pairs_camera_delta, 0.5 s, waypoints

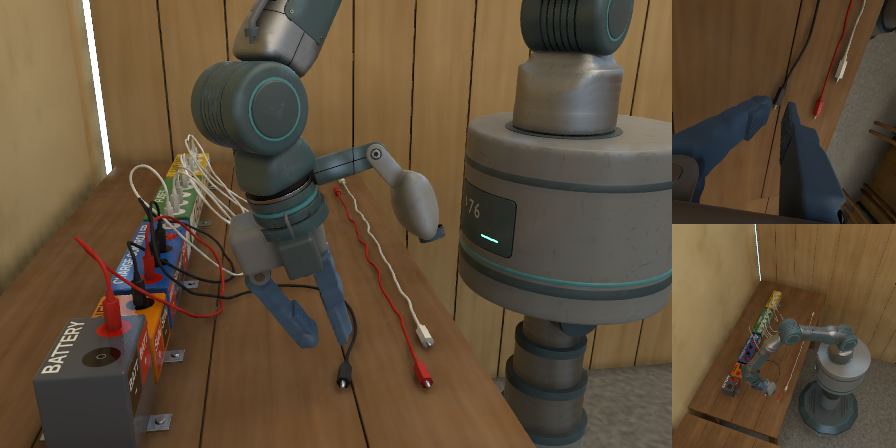R -2 108 616, 28 83 48, 95 -29 -6, 17. Base. Camera 1160, 0 -94 -34

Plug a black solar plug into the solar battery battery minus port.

position x=+17 y=+38 z=+44 rotation rx=-0.2 ry=+6.9 rz=+2.4 | base forward=+0 left=+0 turn_left=+0.0
